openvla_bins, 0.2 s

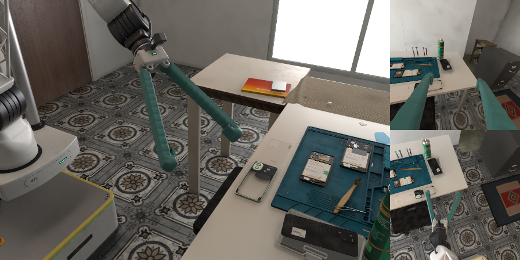R 26 48 850, 51 82 -25, -76 31 -57, 190. Camera 639, 0 -85 -53

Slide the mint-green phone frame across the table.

160 128 148 132 110 119 255
